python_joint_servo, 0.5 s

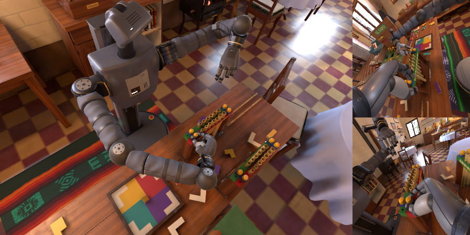R joints 90 9 -82 44 -30 97 161, 506 32 1013, -84 13 -53, 13 99 3, 6, tips 15 31 124, 15 60 126, 6 44 67, -10 41 60, -21 41 54. L joints 125 77 -83 111 127 -88 -14, 380 281 1121, 2 -2 -100, -49 87 -2, 25, tips 15 -27 125, 24 -67 125, 6 -67 126, -10 -40 66, -22 -38 59. Torso joints 569. Base. Camera 685 -313 1730, -36 40 -84, 65 75 8
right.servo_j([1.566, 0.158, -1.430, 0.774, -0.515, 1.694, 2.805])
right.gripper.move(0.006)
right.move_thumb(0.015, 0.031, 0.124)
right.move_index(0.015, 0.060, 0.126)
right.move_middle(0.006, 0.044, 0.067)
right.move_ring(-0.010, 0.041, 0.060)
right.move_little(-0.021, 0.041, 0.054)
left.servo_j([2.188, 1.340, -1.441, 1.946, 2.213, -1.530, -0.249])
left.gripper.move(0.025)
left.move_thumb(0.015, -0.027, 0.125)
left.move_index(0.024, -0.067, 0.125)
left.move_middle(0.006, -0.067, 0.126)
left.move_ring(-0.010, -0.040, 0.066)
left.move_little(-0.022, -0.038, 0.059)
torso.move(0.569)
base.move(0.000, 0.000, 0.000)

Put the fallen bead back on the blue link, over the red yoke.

right.servo_j([1.561, 0.161, -1.431, 0.776, -0.518, 1.692, 2.800])
right.gripper.move(0.008)
right.move_thumb(0.015, 0.029, 0.124)
right.move_index(0.015, 0.062, 0.126)
right.move_middle(0.006, 0.043, 0.067)
left.move_thumb(0.015, -0.027, 0.124)
left.move_index(0.023, -0.067, 0.126)
left.move_middle(0.006, -0.068, 0.126)
left.move_ring(-0.010, -0.041, 0.065)
left.move_little(-0.021, -0.039, 0.059)
